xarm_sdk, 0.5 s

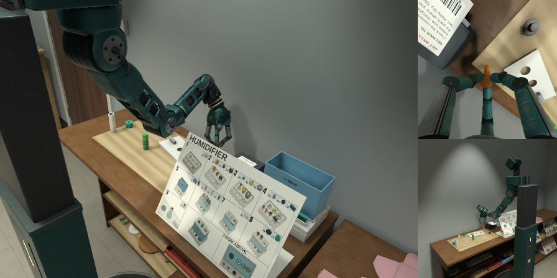R 551 26 108, 0 0 -100, -23 97 0, 18, tips 0 -18 152, 13 7 152, -16 9 152. Base. Camera -241 -630 752, 64 56 -52, 68 -73 5
arm.set_servo_cartesian([551.4, 25.8, 108.2, -179.9, 0.2, -167.0])
arm.set_gripper_position(102)
arm.move_thumb(0.0, -17.9, 152.1)
arm.move_index(12.9, 7.5, 151.8)
arm.move_middle(-16.2, 9.4, 151.6)
base.move(0.0, 0.0, 0.0)

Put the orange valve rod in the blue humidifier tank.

arm.set_servo_cartesian([487.3, -25.0, 174.8, -176.0, 1.4, -151.3])
arm.set_gripper_position(17)
arm.move_thumb(0.0, -3.0, 144.7)
arm.move_index(-5.0, -2.9, 140.8)
arm.move_middle(1.8, -1.1, 141.4)
